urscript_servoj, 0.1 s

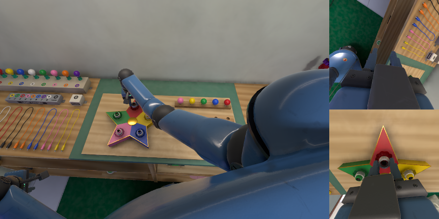R joints -8 43 48 0 -91 30, 666 -133 873, 0 0 -100, -37 -93 0, 32. L joints 26 -2 129 0 -103 49, 432 390 962, 36 18 -91, 91 -29 31, 39. Torso joints 701. Base. Camera 93 -34 1617, 49 -27 -83, -48 -88 0
servoj([-0.1417, 0.7476, 0.8437, -0.0021, -1.5939, 0.5244]) # right
rq_move(168) # right
servoj([0.4616, -0.0306, 2.2483, 0.0038, -1.7997, 0.8503]) # left
rq_move(149) # left
set_torso([0.701])
set_base([0.000, 0.000, 0.0000])

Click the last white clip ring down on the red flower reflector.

servoj([-0.1418, 0.7548, 0.7829, -0.0024, -1.5385, 0.5248]) # right
rq_move(192) # right
